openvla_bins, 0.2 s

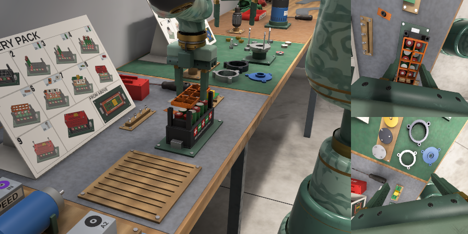R 194 -312 1283, 0 90 43, 98 -9 18, 110. L 39 -60 964, 1 90 43, 90 18 -39, 52. Base. Camera 467, 0 -91 -42

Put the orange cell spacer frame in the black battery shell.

128 128 128 128 128 128 255 129 137 132 128 128 128 112 128 128 128
